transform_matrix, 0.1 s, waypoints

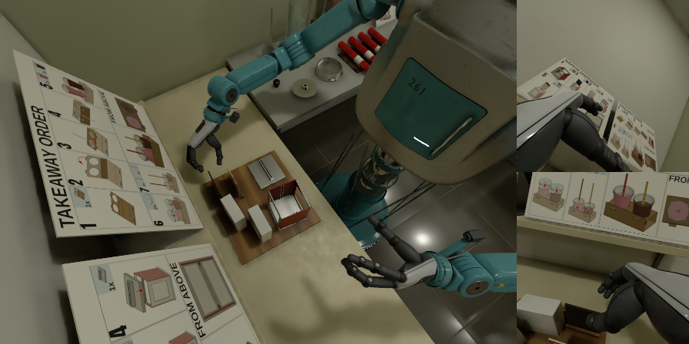R 586 -290 181, 14 51 -85, 96 -27 -1, 41, tips 15 19 124, 21 75 125, 4 75 125. L 461 135 384, 25 -97 4, -90 -24 -37, 96, tips 15 12 123, 21 -106 124, 4 -106 125. Base. Camera 671 111 883, -24 -37 -90, -81 58 -2
right matrix: 0.237 0.962 0.135 0.586 0.816 -0.273 0.509 -0.290 0.527 -0.010 -0.850 0.181; gripper: 0.041; thumb: 0.015 0.019 0.124; index: 0.021 0.075 0.125; middle: 0.004 0.075 0.125
left matrix: -0.369 -0.896 0.247 0.461 -0.054 -0.244 -0.968 0.135 0.928 -0.371 0.042 0.384; gripper: 0.096; thumb: 0.015 0.012 0.123; index: 0.021 -0.106 0.124; middle: 0.004 -0.106 0.125
base: 0.000 0.000 0.000

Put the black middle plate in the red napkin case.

right matrix: 0.207 0.972 0.114 0.589 0.832 -0.236 0.502 -0.286 0.515 -0.009 -0.857 0.173; gripper: 0.042; index: 0.021 0.075 0.126
left matrix: -0.369 -0.896 0.246 0.460 -0.054 -0.244 -0.968 0.135 0.928 -0.371 0.042 0.384
